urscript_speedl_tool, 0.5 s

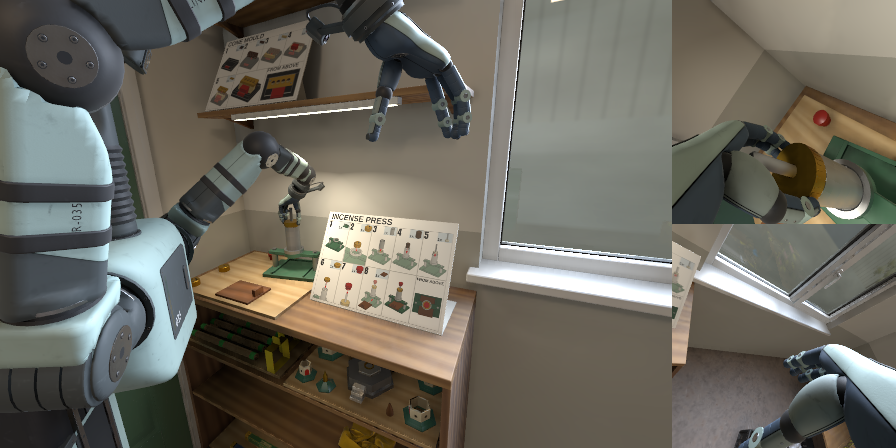R 91 -4 383, 0 100 0, 97 0 23, 81, tips 13 -10 103, 18 89 104, 3 90 105, -11 90 102. L -179 290 1124, 0 100 0, 81 0 -58, 53, tips 13 -6 104, 20 -73 105, 5 -72 105, -9 -34 55. Base. Camera 507, -1 26 96, 100 5 0

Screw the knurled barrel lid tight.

speedl(in_tool([0.000, 0.000, 0.000, 0.00, 0.00, 0.00]), a=5) # right
rq_move(0) # right
set_thumb([0.000, 0.000, 0.000]) # right
set_index([0.000, 0.000, 0.000]) # right
set_middle([0.000, 0.000, 0.000]) # right
set_ring([0.000, 0.000, 0.000]) # right
speedl(in_tool([-0.002, -0.003, 0.000, -0.01, 0.01, 1.31]), a=5) # left
rq_move(144) # left
set_thumb([0.002, -0.030, -0.005]) # left
set_index([-0.001, 0.015, -0.002]) # left
set_middle([0.000, 0.015, -0.002]) # left
set_ring([0.000, 0.000, -0.009]) # left
set_base([0.000, 0.000, 0.000])
